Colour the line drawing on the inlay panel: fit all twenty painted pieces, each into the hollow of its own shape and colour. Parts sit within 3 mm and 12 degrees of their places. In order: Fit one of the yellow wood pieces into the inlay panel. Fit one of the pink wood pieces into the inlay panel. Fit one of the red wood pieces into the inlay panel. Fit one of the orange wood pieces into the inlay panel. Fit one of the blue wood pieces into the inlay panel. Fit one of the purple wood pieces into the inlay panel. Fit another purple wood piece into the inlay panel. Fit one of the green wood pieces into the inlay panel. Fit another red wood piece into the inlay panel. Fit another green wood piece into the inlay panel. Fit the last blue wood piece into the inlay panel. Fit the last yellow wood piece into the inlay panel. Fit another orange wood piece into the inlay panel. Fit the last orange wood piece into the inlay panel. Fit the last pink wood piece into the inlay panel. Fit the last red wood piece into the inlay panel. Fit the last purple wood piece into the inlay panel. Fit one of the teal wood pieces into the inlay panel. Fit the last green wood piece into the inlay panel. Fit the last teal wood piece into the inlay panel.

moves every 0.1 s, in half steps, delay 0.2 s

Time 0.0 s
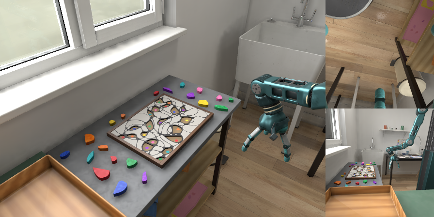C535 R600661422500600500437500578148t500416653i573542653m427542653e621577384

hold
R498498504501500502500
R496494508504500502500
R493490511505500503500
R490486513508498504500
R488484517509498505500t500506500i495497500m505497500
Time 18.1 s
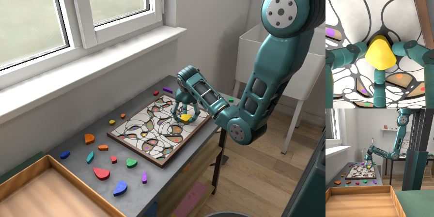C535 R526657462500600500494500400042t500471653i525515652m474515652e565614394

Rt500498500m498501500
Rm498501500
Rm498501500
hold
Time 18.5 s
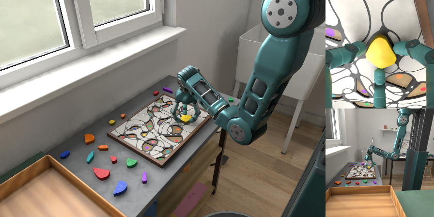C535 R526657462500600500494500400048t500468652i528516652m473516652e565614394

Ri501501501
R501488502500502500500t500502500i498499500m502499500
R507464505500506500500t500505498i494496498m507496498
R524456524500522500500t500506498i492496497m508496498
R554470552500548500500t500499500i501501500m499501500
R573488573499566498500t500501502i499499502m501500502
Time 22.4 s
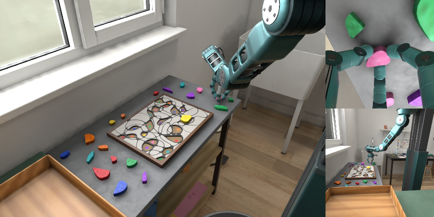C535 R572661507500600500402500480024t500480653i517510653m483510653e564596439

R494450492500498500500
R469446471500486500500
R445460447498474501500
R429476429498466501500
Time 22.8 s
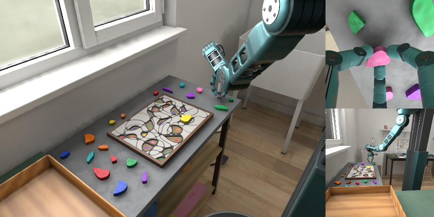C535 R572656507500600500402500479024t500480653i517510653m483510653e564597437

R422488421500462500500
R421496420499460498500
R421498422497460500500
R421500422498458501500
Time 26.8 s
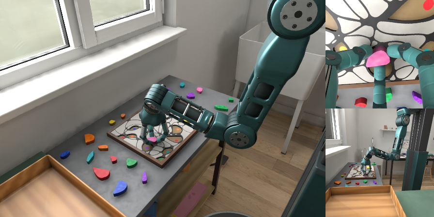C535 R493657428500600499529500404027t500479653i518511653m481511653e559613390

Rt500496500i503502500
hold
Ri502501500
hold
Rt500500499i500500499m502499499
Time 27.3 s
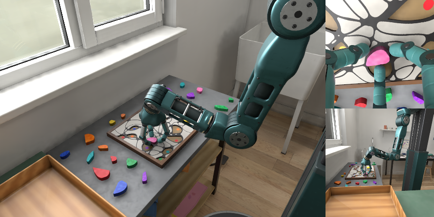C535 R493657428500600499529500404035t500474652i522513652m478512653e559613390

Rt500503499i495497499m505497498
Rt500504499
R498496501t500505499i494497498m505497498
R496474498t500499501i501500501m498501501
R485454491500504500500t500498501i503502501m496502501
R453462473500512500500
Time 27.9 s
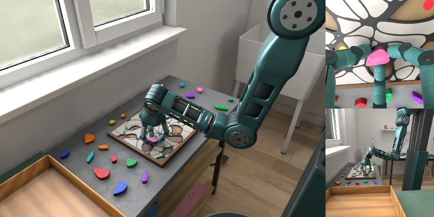C535 R493657428500600499529500404026t500477651i518510651m483510651e559613390

R420480454500522500500t500502501i500500501m500500501
R403494442500528497500t500503499i496498499m504498499
R400498441500530497500t500502500i499499500m501499500
R404506443500530500500
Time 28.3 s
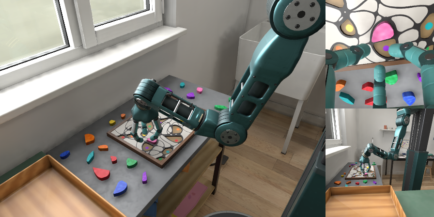C535 R484650422499600500521500402031t500476652i521512652m479512652e549611391

R415512447498530501500
R435522460498524501500
R456526474500516500500
R480520488
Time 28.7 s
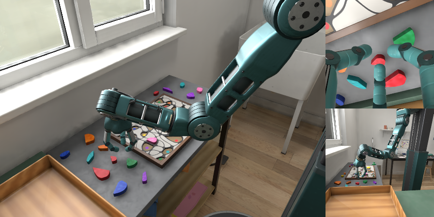C535 R464651410500600500499500400027t500478652i519511652m481511652e529603388

hold
R500500500
hold
R500502500
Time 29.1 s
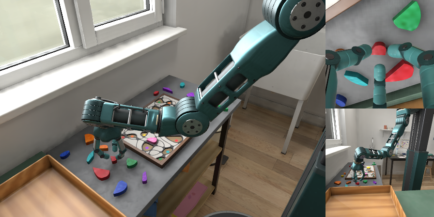C535 R458655407501600500492500400028t500478652i519511652m481511652e523599387

R500512500
R500524500
R500526500
R500522500t500502500i498499500m502499500
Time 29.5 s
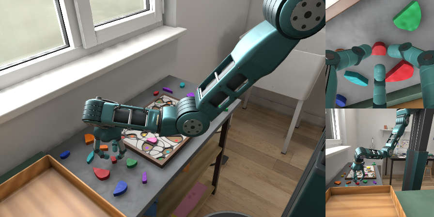C535 R458655407500600500492500400028t500478652i519511652m481511652e523599387

R500514500t500503499i497498499m504498499
R500508500t500502500i499499500m501499500
Rt500502499i497498499m503498499
Rt500502499i497498499m503498499
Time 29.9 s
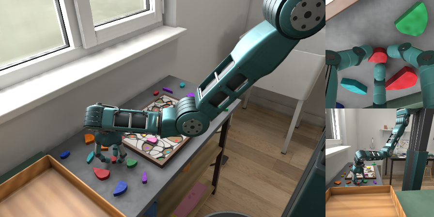C535 R458660407500600500492500400025t500480652i518510652m482510652e523599387

Rt500501500i499499500m501499500
Rt500502500i498499499m502499499
hold
Ri497499499m503498499
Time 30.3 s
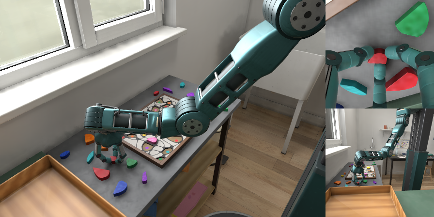C535 R458661407500600500492500400020t500481651i516509651m485509652e523599387

Rt500502499
hold
hold
R501476502
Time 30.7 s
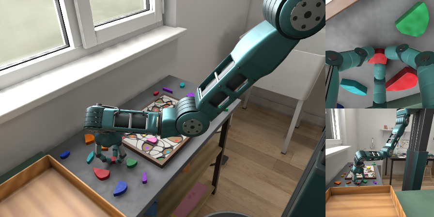C535 R458660407500600500492500400018t500482652i515509651m485508651e523599387

R501452507500496500500
R505444535500482500500
R511454565500464500500
R514474588500452500500
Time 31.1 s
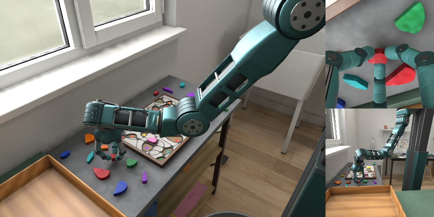C535 R458656407500600500493500400018t500482652i515509651m485508652e523600387

R514494596500446500500
R513510587500452500500
R510520571501460502500
R506526546501474502500
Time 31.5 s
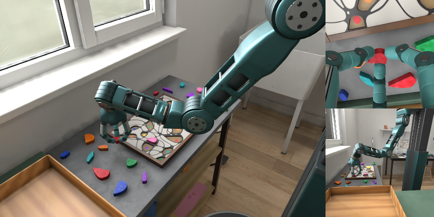C535 R461649424500600500524499403018t500482652i515509651m485508652e528603394

R504526525500484500500
R502516509
R500506503501498502500
R500500500
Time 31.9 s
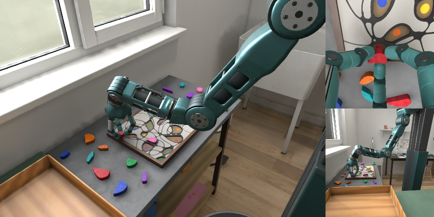C535 R462654435501600499545499410018t500482652i515509651m485508652e532604399

hold
hold
R500500500
R500502500
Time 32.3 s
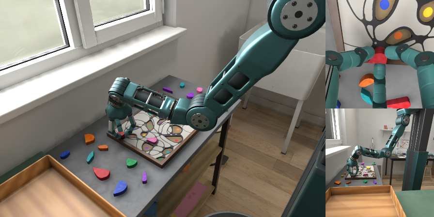C535 R462655435500600500545500411018t500482652i515509651m485508652e532604399

R500504500
R500504500
R500504500
R500504500
hold
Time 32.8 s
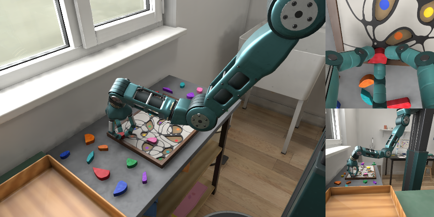C535 R462656435500600500545500411018t500482652i515509651m485508652e533604399

hold
hold
Rt500501500i499499500m501499500
Rt500499500i499500500m501500500
Ri501500500m499500500
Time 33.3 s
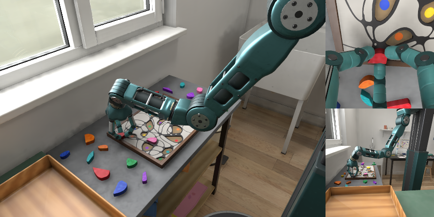C535 R462656435500600500545500411018t500482652i515509651m485508652e533604399

Rt500498500i502501500m498501500
Rt500498500i503501500m498501500
Rt500498500m498501500
Rt500498500i502501500m497502500
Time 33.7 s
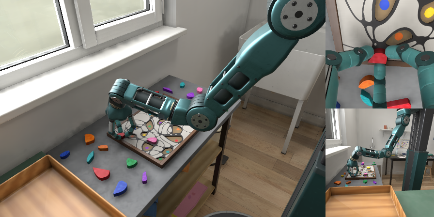C535 R462656435500600500545500411021t500481652i516509652m484509652e533604399

Rt500498500i502501500
hold
Rt500499501i501501501
hold
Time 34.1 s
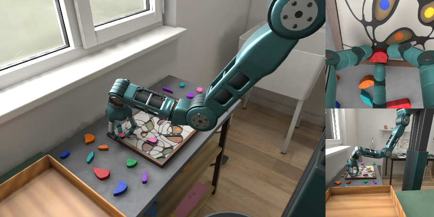C535 R462656435500600500545500411028t500478652i519511652m481511652e533604399

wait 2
R500480500
R498460497500498500500
R473462478500488500500
R449480459500480500500
R439498449499476498500
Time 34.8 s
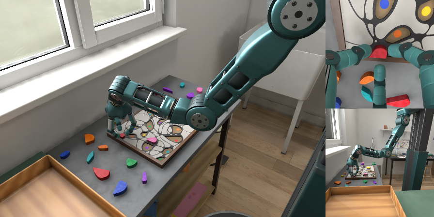C535 R462652435500600500546500411029t500477653i520511653m481511652e532604399

R440510450500476500500
R454522465500482500500
R473530478498490501500
R487520490
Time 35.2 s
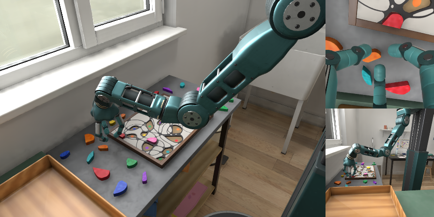C535 R451651425500600500559500420029t500477653i520511653m481511652e525600396

hold
hold
hold
R500512500
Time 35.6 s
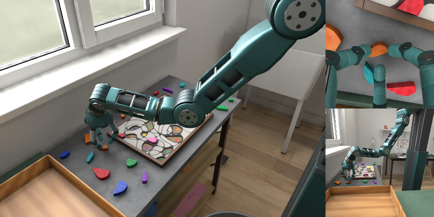C535 R447655422500600499563499422029t500477653i520511653m481511652e522598396

R500524500
R501526502
R501522502t500502500i498499500m501499501
R500516500t500504499i496497498m503498499
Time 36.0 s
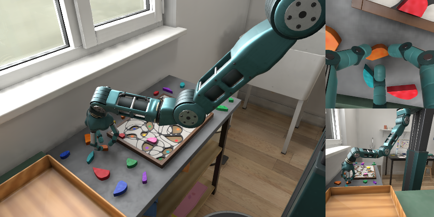C535 R447658422500600499563499422029t500477653i520511653m481511652e522599396

R500510500t500501500i499499500m501499500
hold
Rt500499500
Rt500503500i498499500m501499500
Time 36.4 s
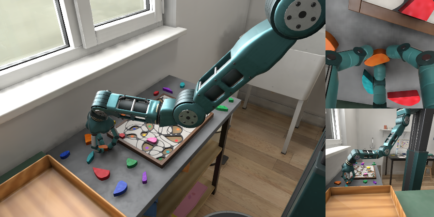C535 R447661422500600499563499422024t500480652i517510652m482510652e522598396

Rt500505500i495497500m504498500
Rt500505500
Rt500501500i498499500m499500500
Rt500503498i496498497m504498498
Rt500504498
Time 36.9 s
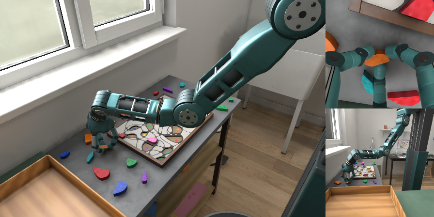C535 R447661422500600499563500422020t500482653i516509653m483510653e522598396

Rt500505498i496498498m506496498
hold
Rt500504499m505497498
hold
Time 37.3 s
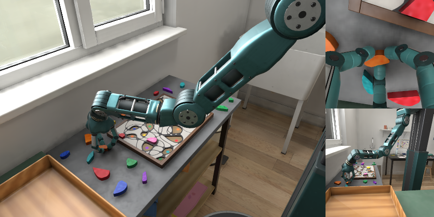C535 R447661422500600499563499422019t500483652i515508652m483510653e522598396

hold
R500476500
R507450502
R531444516
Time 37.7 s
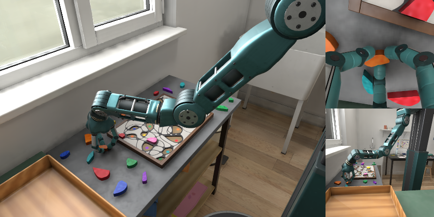C535 R447660422500600499563499422019t500483653i514508652m483510653e522598396

R563456534
R583474547
R590492549500502500500
R580512544502504499500
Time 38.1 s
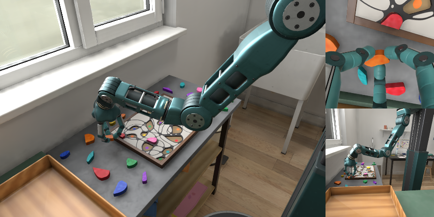C535 R455650427499600500563500422019t500483653i514508652m483510653e528602397

R566522535500504497500
R541526523
R523526513500502500500
R511518507i497499499m505496497
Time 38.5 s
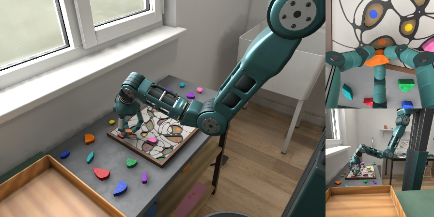C535 R471652436500600500561500421019t500483653i514508652m483510653e541608398

hold
hold
hold
R499500498500502500500
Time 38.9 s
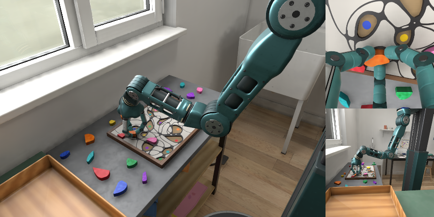C535 R473655437500600500561500420019t500483653i515508652m483510652e544609397

R499502498500504500500i497500499m505496498
R500504500i497500499m505496498
R500506500i497500499m505496498
R500506500i497500499
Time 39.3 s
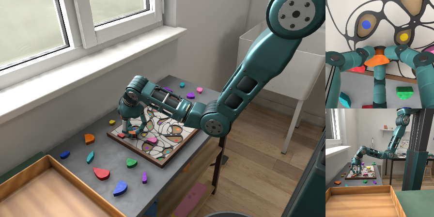C535 R473656437500600500559500419019t500483653i515508652m483510652e543609397

R500506500i497500499
Ri497500499m505496497
Ri497500499m505496497
Ri497500499m505496497
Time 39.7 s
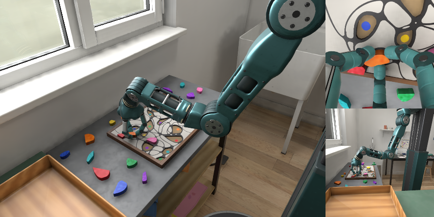C535 R473657437500600500559500419019t500483653i515508652m483510652e543609397

Ri497500499m505496498
Rt500503499i498500500m504497499
Rt500501500i499500500m501499500
Rt500499500i501500500m500500499
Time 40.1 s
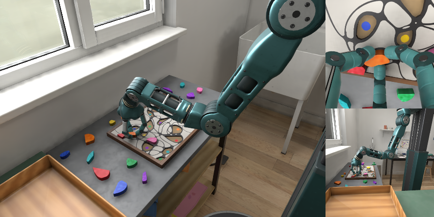C535 R473657437500600500559500419019t500483653i515508652m483510652e543609397

Rt500498500i501501500m499501500
Rt500498500i502501500m498501500
Rt500497500i503502500m498501500
Rt500496500m497502500
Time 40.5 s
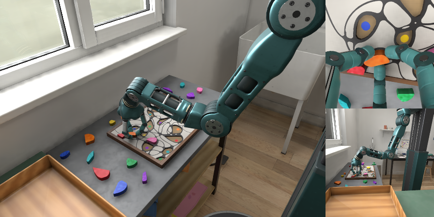C535 R473657437500600500559500419021t500482653i515509653m482510653e544609397

Rt500496500
Rm499501500
Ri502501500
hold
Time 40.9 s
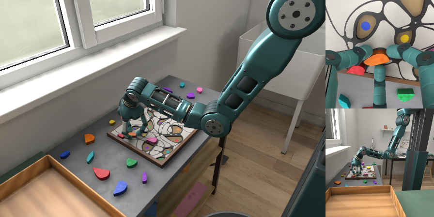C535 R473657437500600500559500419028t500478652i518510652m479512652e544609397

hold
R500476497
R500456487500496500500i499500500
R497460454500482500500m501500500
R494482418499470498500t500497500i503502500m498501500
R493492398499462498500t500493500i507504500m495503500
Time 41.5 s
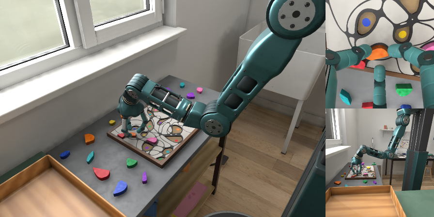C535 R473652436499600500560500420029t500478653i519511652m479512652e543609397

R494496393500460500500
R494500393500458500500
R492500394500456500500
R492500394498456501500
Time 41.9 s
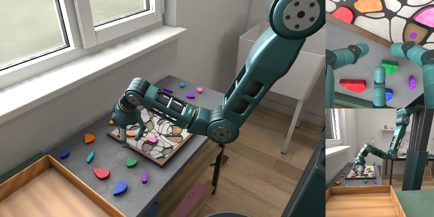C535 R472649416500600500578500438039t500472653i524514652m476514652e547611391

R494502395497458500500
R495508400497460500500
R494514408498462501500
R497522428498470501500
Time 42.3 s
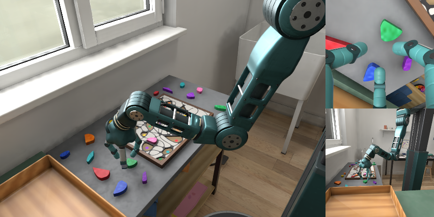C535 R471650394500600500594500465042t500471653i526515652m475515652e550612386

R497526451497480500500
R499520476499490498500
hold
hold
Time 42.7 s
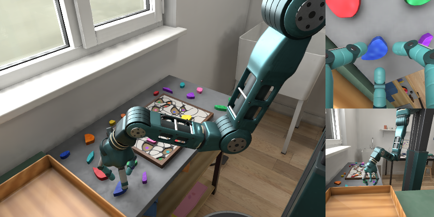C535 R470654378500600500599500487042t500471653i526515652m475515652e551612383

hold
hold
R501512502
R501522502500502500500
R501526502
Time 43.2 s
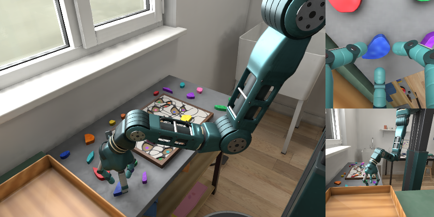C535 R470655377500600500599500488042t500471653i526515652m475515652e551612383

R500522500t500502500i498499500m502499500
R500516500t500503499i497498499m504498499
R500510500t500504499i496498499m505497499
Rt500501500i499500500m501499500
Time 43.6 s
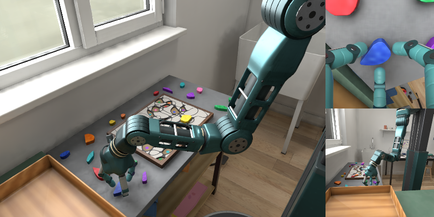C535 R470659377500600500599499487042t500471653i525515652m475515652e552612383

Rt500503499i497498499m503498499
Rt500501501i499500501m501499501
Rt500504501i497498501m503498501
Rt500501500i499499500m502499500
Rt500502498i497498498m503498498
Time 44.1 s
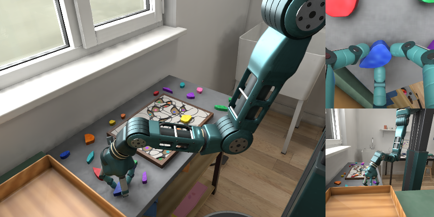C535 R470661377500600500599500487034t500475653i522513653m478512653e552612383

hold
Rt500502499
hold
hold
R501474502
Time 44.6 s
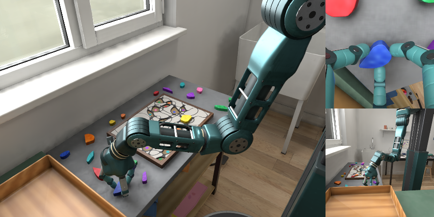C535 R470661377500600500599500487033t500475652i522513652m479512652e552612383

R503450508500504500500
R516444536500524500500
R531456568500546500500
R542472589500560500500
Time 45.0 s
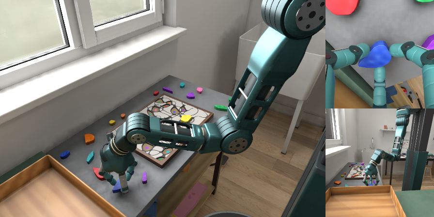C535 R470656378500600500599500486033t500475652i521512651m479512652e551612383

R546486596500566500500
R545496599500570500500
R545500599502572499500
R547502601500574497500
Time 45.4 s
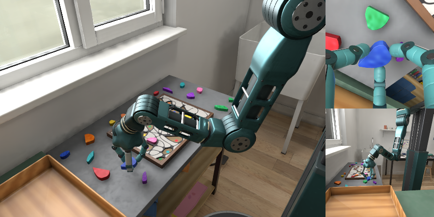C535 R478649395499600499586500449033t500475652i521512651m479512652e556613386

R548502600500574497500
R547500601502574499500
R545500599502574499500
R545500599502574499500i499499500m502498499
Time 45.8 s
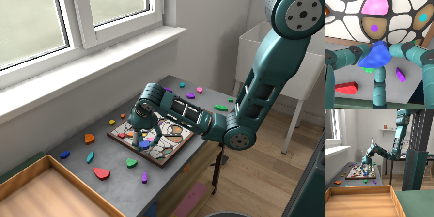C535 R487649415500600498549499413033t500475652i521512651m479512652e557613389

R545500599503574498500
R547502601502574496500
R545502602500572497500
R547500601502572499500
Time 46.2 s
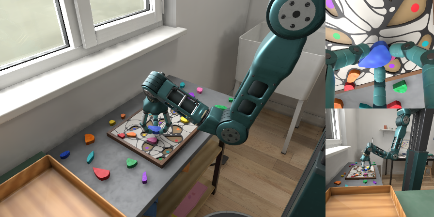C535 R497649436499600499497499400033t500475652i522513652m479512652e554612393

R545500599502570499500
R544502598502566499500
R543506593502562499500
R536516578502552499500
